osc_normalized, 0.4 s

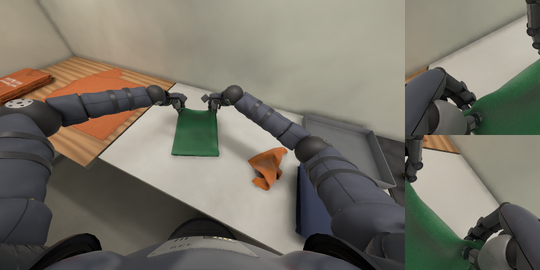R 667 -47 90, 10 15 -98, 97 23 13, 2, tips 18 42 123, 21 60 127, 5 57 126, -13 50 121, -28 51 110. L 671 109 89, 10 -16 -98, -97 23 -13, 3, tips 16 -42 122, 19 -61 126, 3 -58 125, -12 -52 122, -27 -54 109. Base. Head 0 52. Camera 126 0 567, 62 0 -78, 0 -100 0

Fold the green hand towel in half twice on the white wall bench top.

[-0.108, -0.008, 0.189, 0.001, -0.283, -0.010, 1.00, 0.000, 0.000, 0.000, 0.000, 0.000, 0.000, 0.000, 0.000, 0.000, 0.006, -0.009, 0.001, 0.000, 0.000, 0.000, -0.108, 0.009, 0.189, 0.000, -0.279, 0.007, 1.00, 0.000, 0.000, 0.000, 0.000, 0.000, 0.000, 0.000, 0.000, 0.000, 0.000, 0.000, 0.000, 0.000, 0.000, 0.000, 0.000, 0.000, 0.000, 0.000, 0.000]
